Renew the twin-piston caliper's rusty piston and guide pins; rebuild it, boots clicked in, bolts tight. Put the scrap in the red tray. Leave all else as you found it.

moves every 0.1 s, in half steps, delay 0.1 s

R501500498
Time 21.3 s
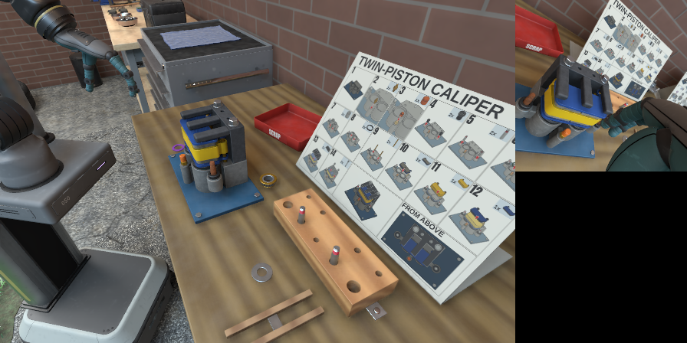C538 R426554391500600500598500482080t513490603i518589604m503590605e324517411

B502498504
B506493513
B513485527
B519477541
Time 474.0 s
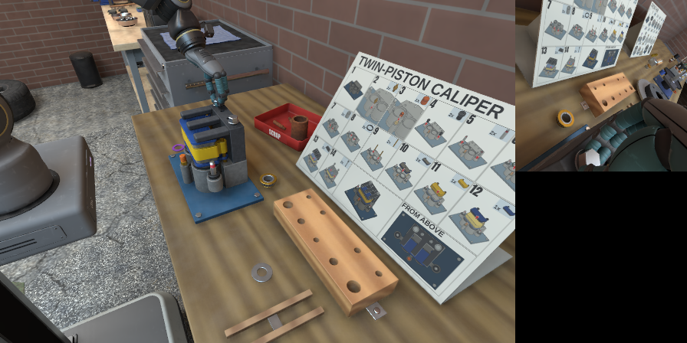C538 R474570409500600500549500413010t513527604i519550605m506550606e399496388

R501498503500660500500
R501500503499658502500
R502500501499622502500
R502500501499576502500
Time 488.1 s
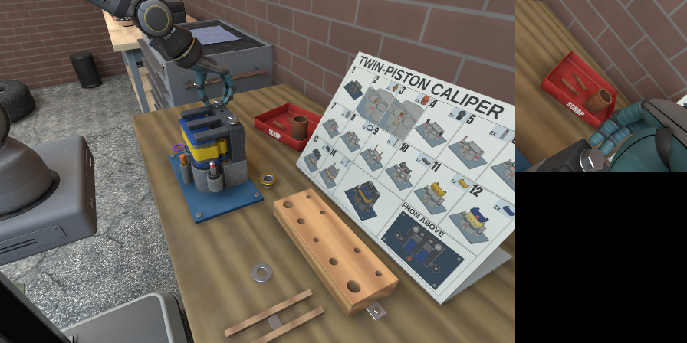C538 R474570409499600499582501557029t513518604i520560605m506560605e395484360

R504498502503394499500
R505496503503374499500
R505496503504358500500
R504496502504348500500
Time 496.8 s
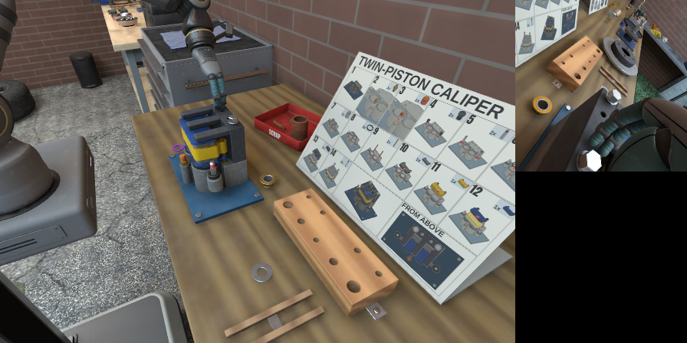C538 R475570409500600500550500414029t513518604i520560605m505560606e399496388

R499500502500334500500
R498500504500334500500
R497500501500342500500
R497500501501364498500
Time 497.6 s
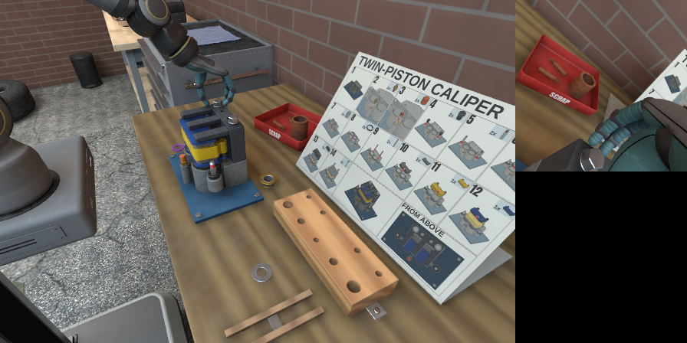C538 R474571410499600500594501535029t513518604i520560605m505560606e394484361

R505498498500426500500e520500479
R505498498501424498500
R504498500501424498500
R504498502503412499500
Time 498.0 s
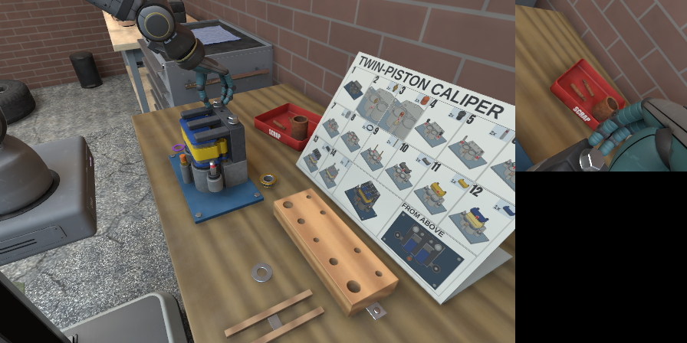C538 R474571409499600499574501567029t513518604i520560605m505560605e397484359

R504498502503390499500
R503498504503366499500
R504498502503346499500
R502498501503338499500
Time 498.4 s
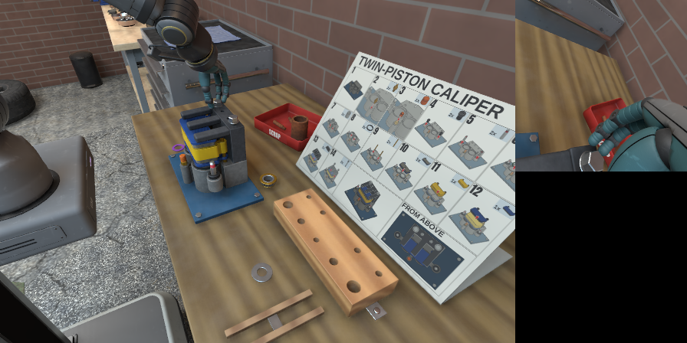C538 R474571410500600499522501598030t513518604i520560605m505560605e407487360

R501498498502336501500
R500500496502336501500
R500500496501336503500
R500500496499336502500
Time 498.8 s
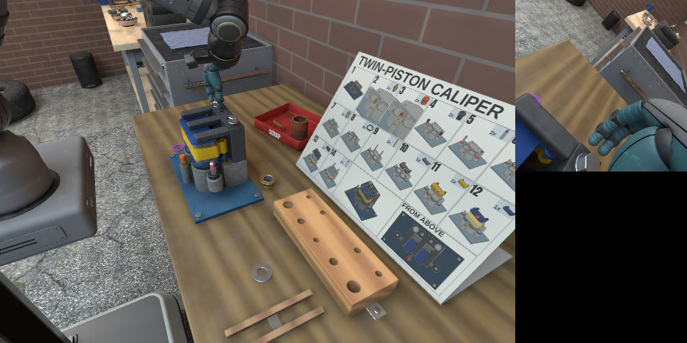C538 R474570410501600500440501580030t513518604i520560605m505560605e424497364

R502500496499336502500
R501500498499356502500
R501498498499400502500
hold
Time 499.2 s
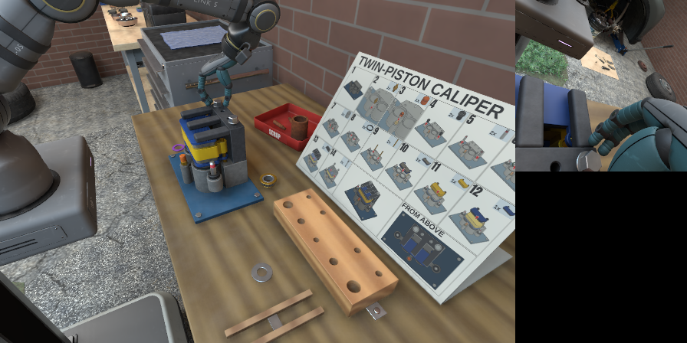C538 R474571410500600500401500515030t513518604i520560605m505560605e434510371

R499498497500478500500
hold
hold
hold
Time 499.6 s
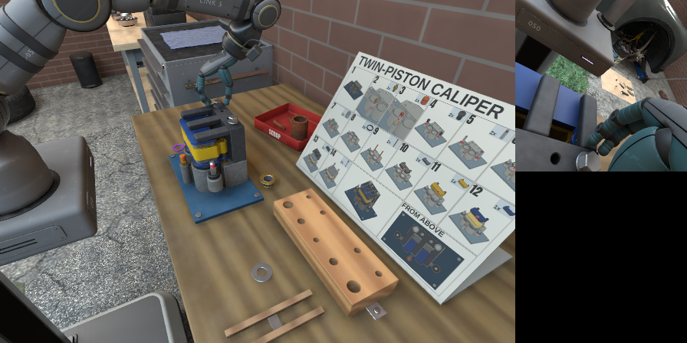C538 R474571410500600500400500505030t513518604i520560605m505560605e434511372

Rt500504500i500495500m500495500
Rt500505500
Ri500494500m500494500
Rt500504500i500494500m500494500
Rt500504500i500494500m500494500
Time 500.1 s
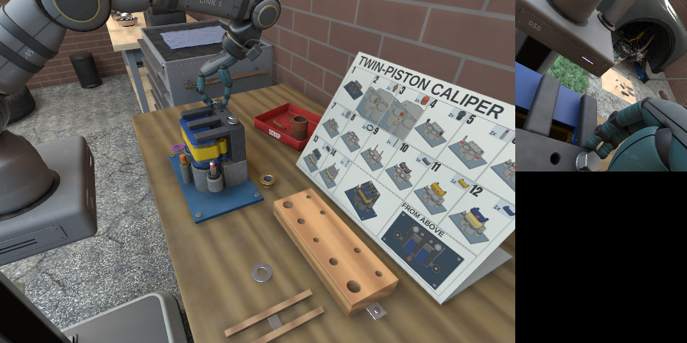C538 R474571410500600500400500506020t513522604i520555605m505555606e434511373

Ri500494500m500494500
Ri500494500m500494500
Ri499498499m500498499
Rt500511497i498495498m500495497
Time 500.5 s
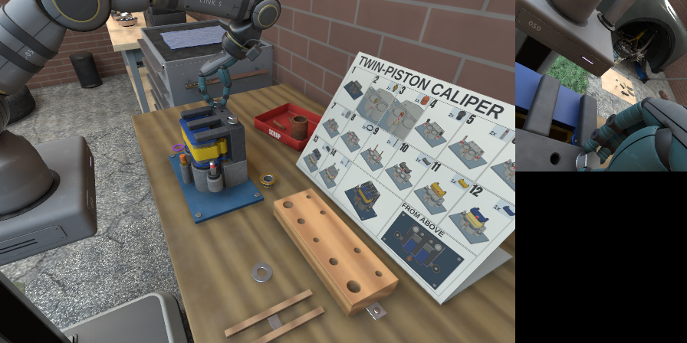C538 R474570410500600500400500506013t513524605i520549606m505550606e434511372

R503500499t502521493i498491496m499491495
R503500499500518500500t502525490i498489495m499489494
R502500501500560500500t502523491m499488494
R500500500500604500500t502523491i497489496m500486494
R500498500500636500500m500486493
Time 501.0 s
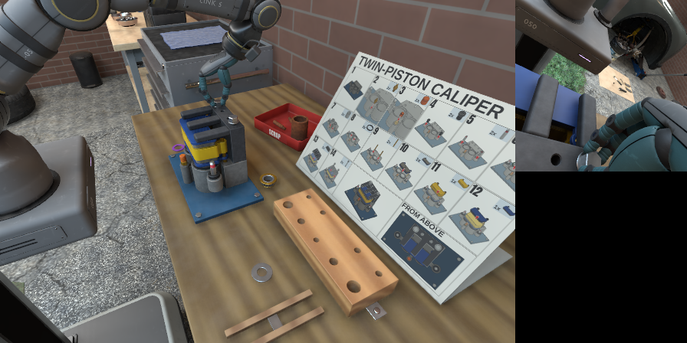C538 R474571409500600500402500519009t513527604i520548605m504550606e433508370

R500498500500652500500
R501500498500658500500
R501500498502658501500
R501500498502658501500
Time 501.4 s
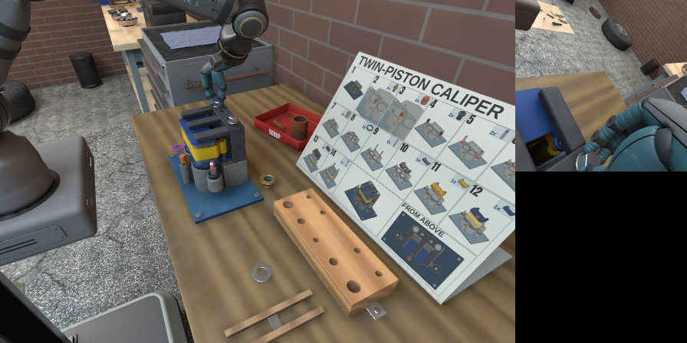C538 R474571410501600500443501582010t513526604i519548605m505550606e422495362

R501500498502658501500
R499500497500660500500
R499500497500650500500
R499500497500630500500
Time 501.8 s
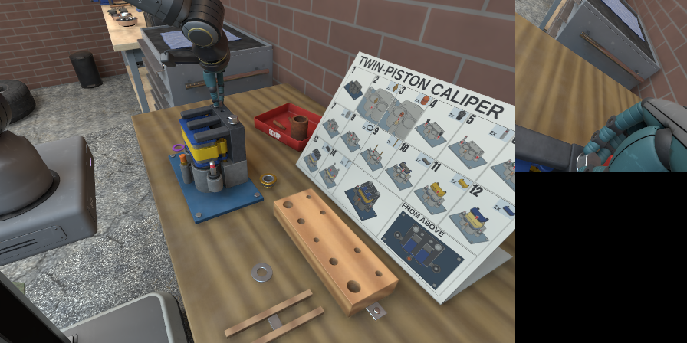C538 R475571410500600500522500598010t513526604i519548605m505550606e405487359

R497500496502608501500
R497502496502592501500
R497502496502582501500
R498502499500576500500
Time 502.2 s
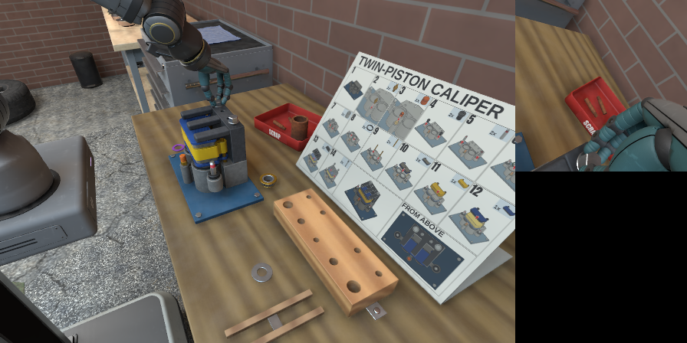C538 R475571410500600500573500568010t513528604i519549606m505551606e397484358

R498502499500574500500e481498519
R498502499500572500500
R498502499499578502500
R498502499497598501500e492508550
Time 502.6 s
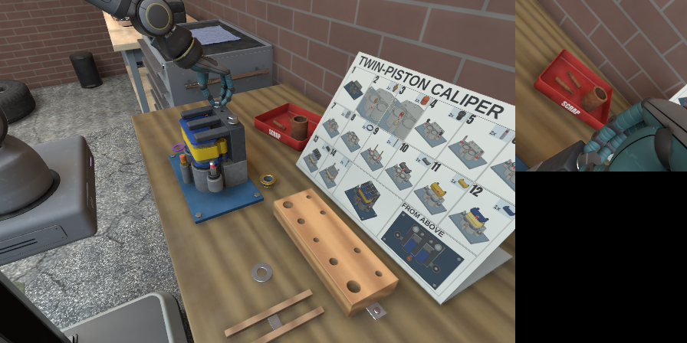C538 R475571410500600501593500536010t513528604i520549606m505551606e394484361

R498502499497622501500
R498500499496640498500
R498500499496652498500
R498500499496656498500
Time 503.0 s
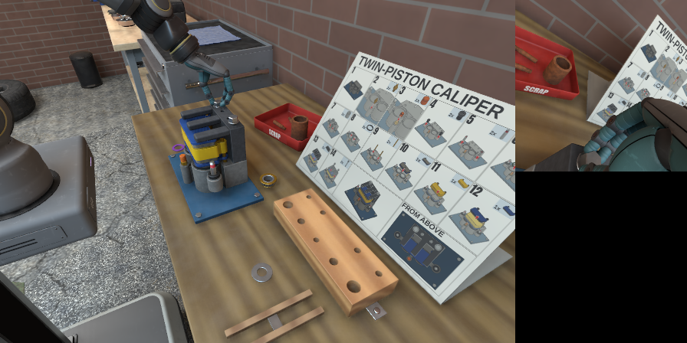C538 R475571410499600501597501476010t513528604i520549606m505551606e395487372

R498500499498658499500
R498500499498660499500
R497500501500658500500
R497500501499658502500
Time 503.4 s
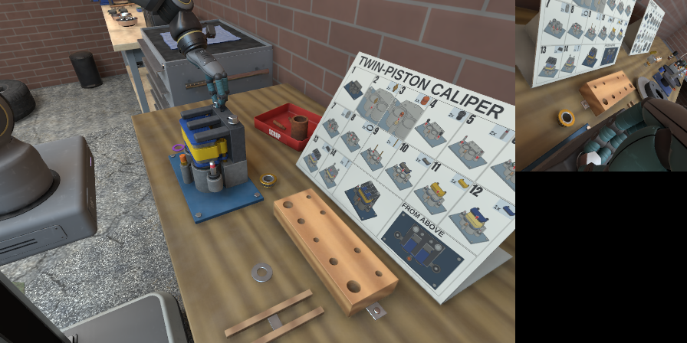C538 R475571409501600501548500412010t513527604i519549605m505551606e401498390

R497500501501656503500
R497500501501656503500
R497500501502650501500
R497500501499612502500
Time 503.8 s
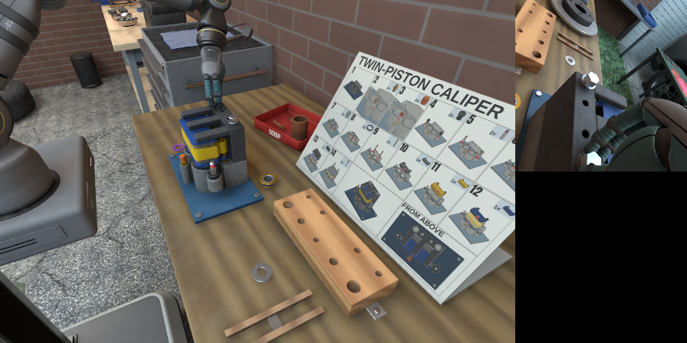C538 R475571409501600500468500405010t512527604i519548605m506551606e416512396

hold
Rt507522491i499490496m498484492
hold
R499500502503502499500
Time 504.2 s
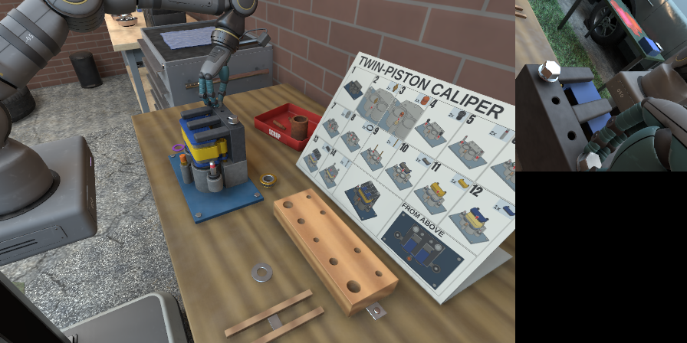C538 R475571409500600499434499425009t509527604i520548605m504551606e421516395

hold
Rt506515495i497492497m502491495
Rt504511497i498494498m501493497
Rt501504499i499498499m500498499
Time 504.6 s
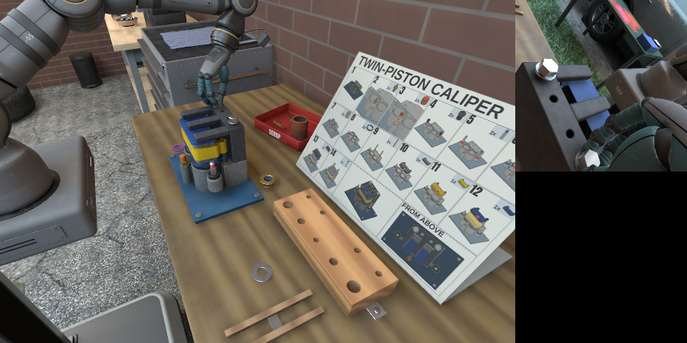C538 R474571410500600500434500425009t511527604i521549606m504549605e421516395

Rt499500500i501500500m499500500
Rt499499500i500501500m499502500
Rt500499500i500501500m499503500
Rt500498500i500502500m499503500
Rt500495499i500507499m500506500
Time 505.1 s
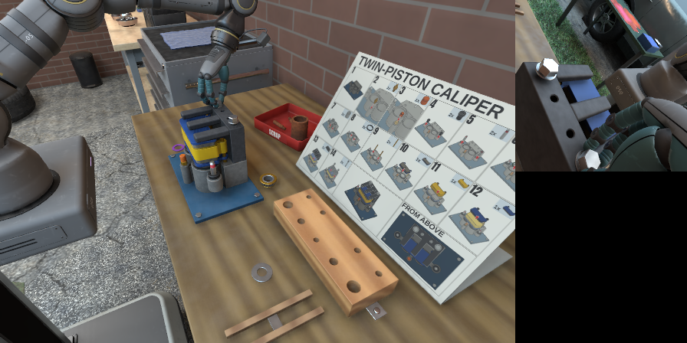C538 R474571410500600500434500425013t510525604i521551606m502551605e421516395

Rt501491500i500512499m501509500
Rt502494500i499510499m502508500
Ri499505500m502505500
Rm502502500
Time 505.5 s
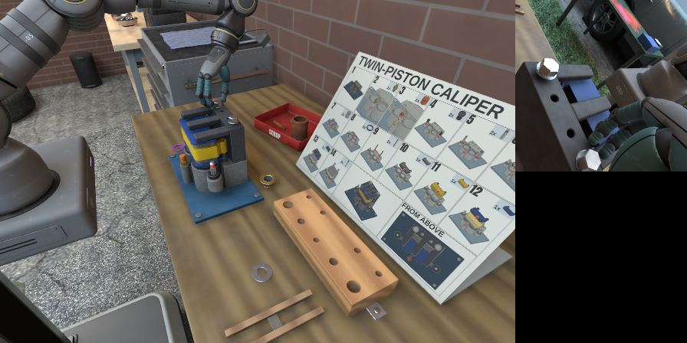C538 R474571410500600500434500425029t512518604i521561605m504559605e421516395

Ri499499501
R501498498500492500500
R501490498500456500500
R500480500500410500500
R498474499500372500500
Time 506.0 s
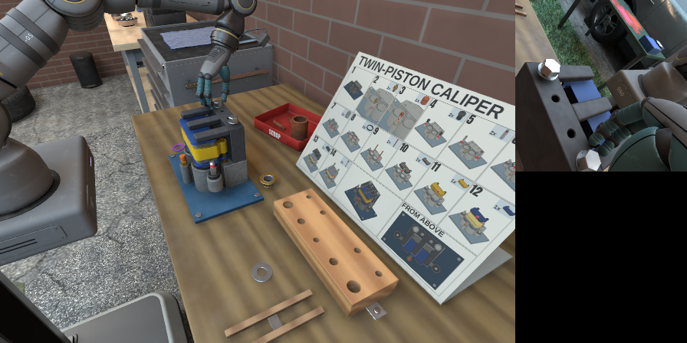C538 R475570410500600500441500419029t512518604i520561606m505560605e418513396

R498470499498352499500
R501474494498344499500
R504480488498342499500
R508486481498342499500
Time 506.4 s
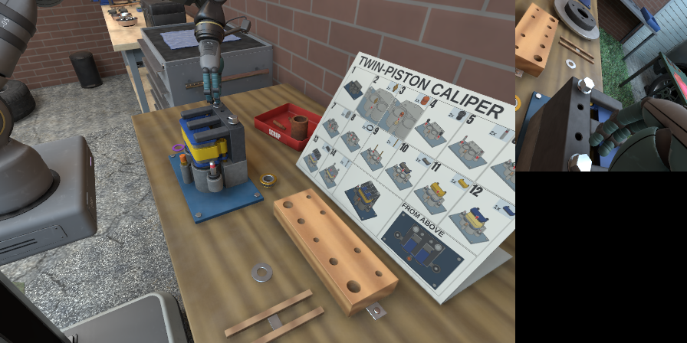C538 R475566409500600501511500401029t512518604i520560606m505560605e403500391

R510492476498342499500
R514496469500342500500
R517498464500344500500
R518498462500354500500
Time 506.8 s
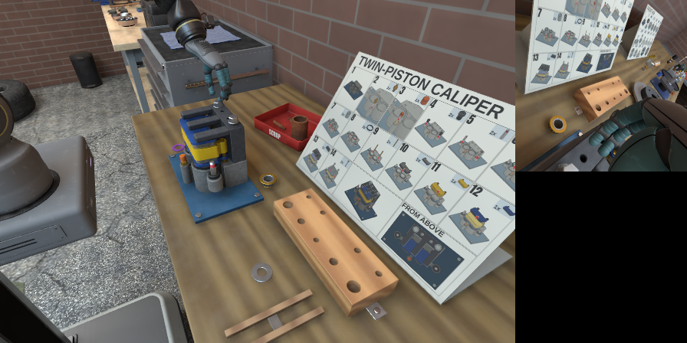C538 R476565406500600500580500440029t512518604i520560606m505560605e395487373

R516498461500364500500
R517498464500380500500
R516496465501396498500
R517496468501412498500
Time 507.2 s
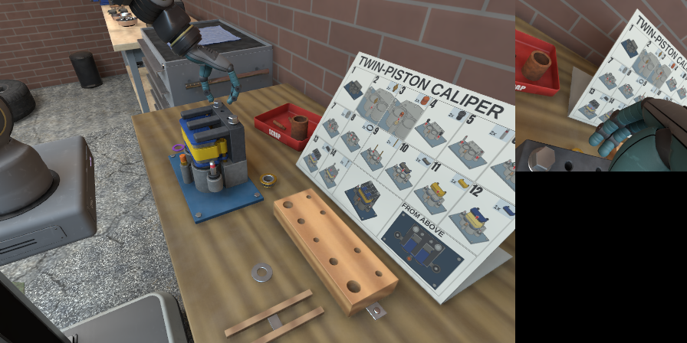C538 R478565400498600500600502507029t512518604i520560606m505560605e393484358

R518494471500420496500
R517496473499424497500
R517496473499420497500
R517496473501414498500
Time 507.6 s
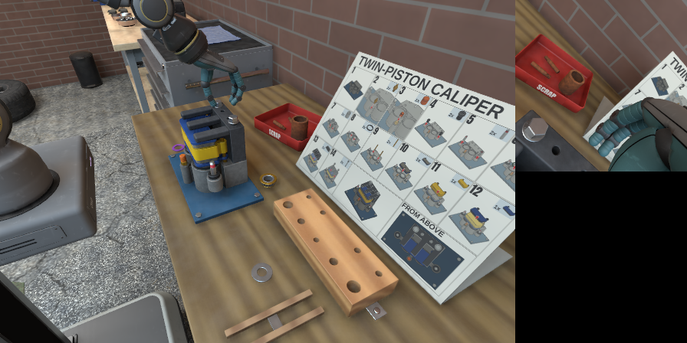C538 R480565395499600499588502547029t512518604i520560606m505560605e394484356

R518494475504406497500
R520494474504390497500
R521494473504372497500
R519496472504356497500
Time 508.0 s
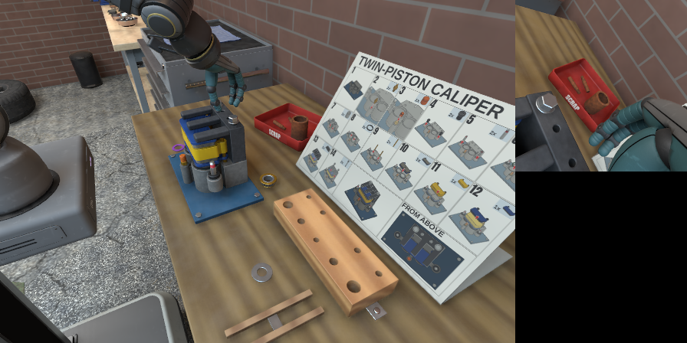C538 R483564391499600499556502583029t512518604i520560606m505560605e402486361

R516498474503346499500
R510502481503342499500e625576537
R505506487502342501500
R500514491501342503500
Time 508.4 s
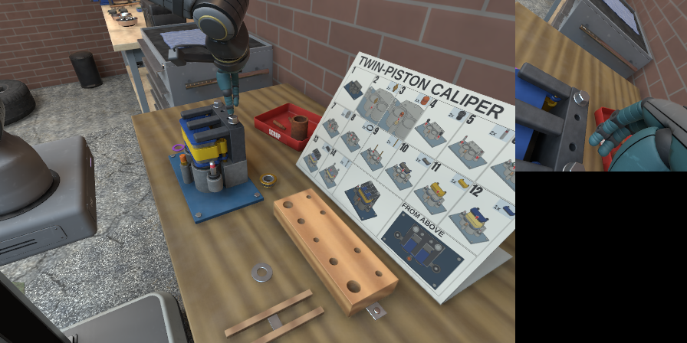C538 R485564388501600499481501598029t512518604i520560606m505560605e420496367

R498518495501342503500
R499524497501342503500
R498528499501344503500e560576516
R500524500499376502500e541556508
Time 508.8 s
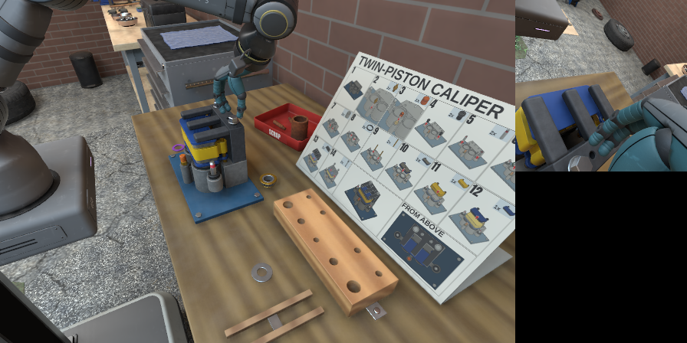C538 R485567387501600500415501552029t512518604i520560606m505560605e433509371

R502514501500422500500
hold
R501500498
R500500500500496500500
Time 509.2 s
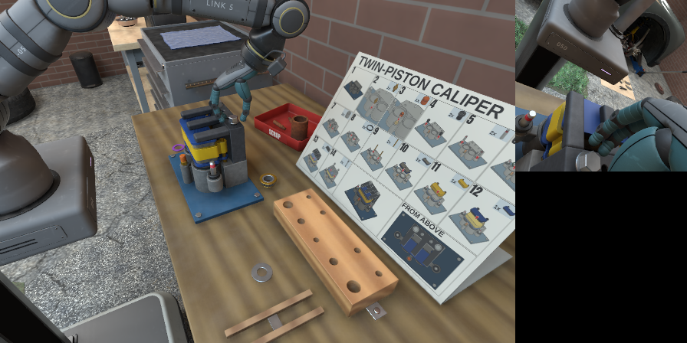C538 R485569387500600500401500511029t512518604i520560606m505560605e436513371

hold
hold
Rt500501500i500498500m500499500
Rt500505500i500494500m500495500
hold
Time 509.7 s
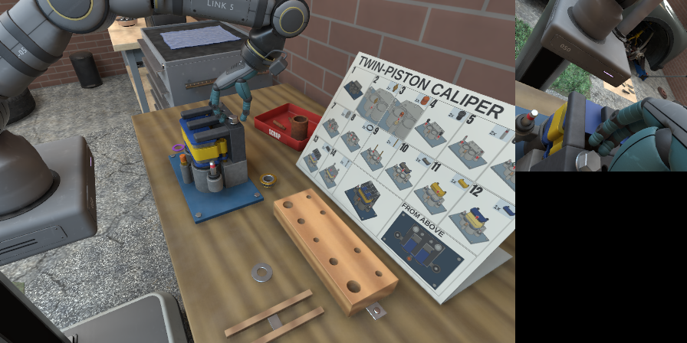C538 R485569387500600500400500510028t512518604i520560606m505560605e436513371

Ri500494500m500495500
Rt500504500i500494500m500495500
Rt500504500i500494500m500495500
Ri500493500m500495500
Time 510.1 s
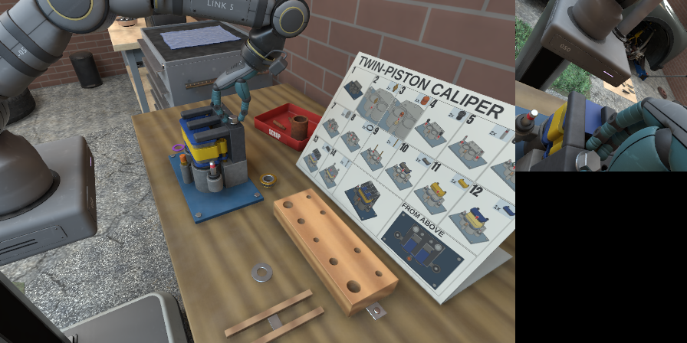C538 R485569387500600500401500510017t512524604i520552606m505553605e436513371

Rt500499500i500498499m500495500
Rm500495500
R501500498t500502499i500495498m500499499
Rt501510498i499492498m500496498
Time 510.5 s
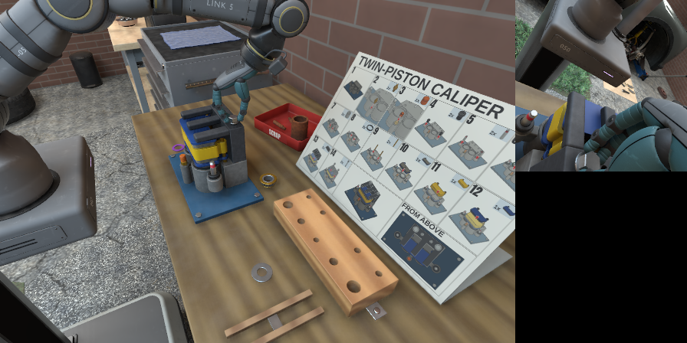C538 R485569387500600500401500510014t512523604i520550605m505549606e436513371

Rt502516495i498489497m500494496
R501500498500502500500t502518494i497489496m500491495
R501500498500532500500e499486481
R501500498500576500500
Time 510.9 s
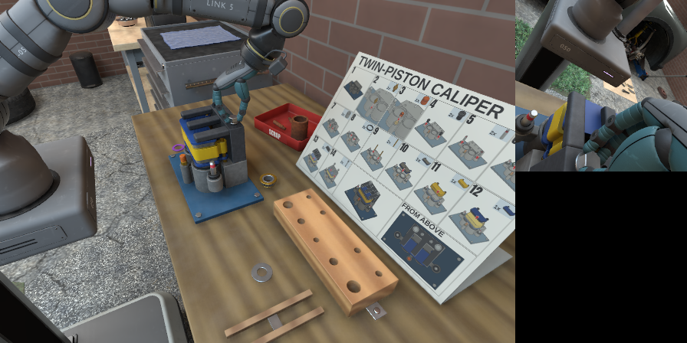C538 R485569387500600500401500511011t513526604i520549606m505550606e436513370

R501500498500618500500t502516495i498489496
R501500498500644500500
R501500498500654500500
R501500498502658501500m499492496
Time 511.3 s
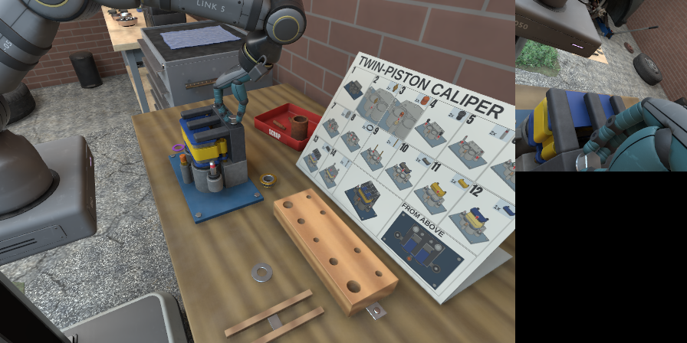C538 R485569387501600500421501561011t511526604i520548605m506550605e431503364

R501500498502660501500
R502500496502660501500
R502500496502660501500t505517495m499491496
R500500496502660501500
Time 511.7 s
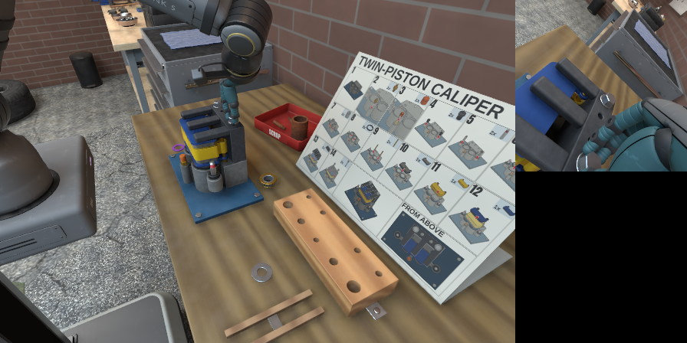C538 R485569387501600500491501600010t511526604i520548605m505550605e416491360

R499500497502654501500
R497500496500646500500t502517495
R497500496500632500500
R497500496500612500500
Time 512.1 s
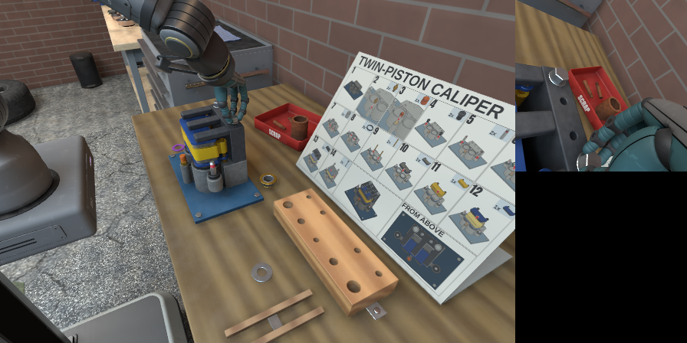C538 R485569387500600499565501576009t512527604i521548605m504551606e401485358

R499502497503592499500
R498502499503580499500t503514495
R498502499503574499500
R498502499500578500500
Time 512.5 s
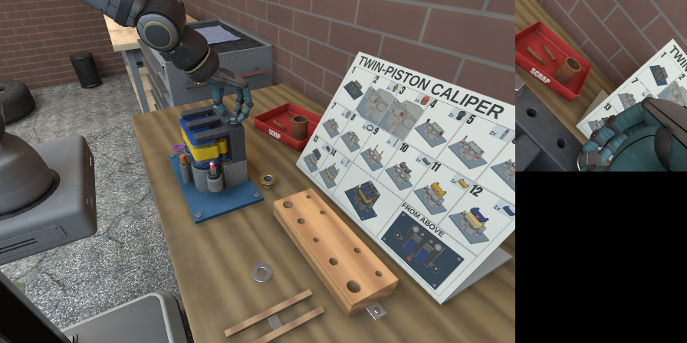C538 R485569387499600500594501535009t512528604i521548606m504552606e396484357

R498502499500580500500
R498502499498586499500t503515495i497487496m501488495
R498502499498596499500
R500502500498616499500e515520575
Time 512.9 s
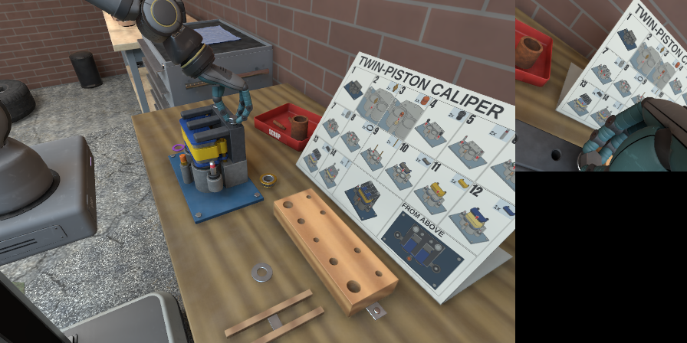C538 R485569387499600501600501494009t512528604i521548606m505552606e396484361

R500502500498636499500t503516494i497489496
R498502499498650499500
R498502499498656499500
R498502499497658501500
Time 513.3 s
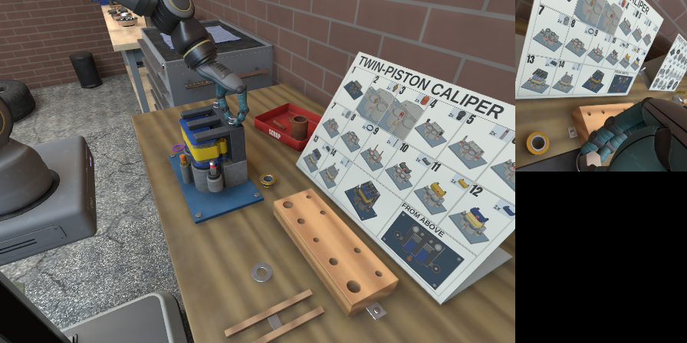C538 R486569387500600501574501432009t511528604i522547606m506551606e400490376

R497502501499658502500
R497502501499658502500
R497502501500656500500
R497502501500656500500
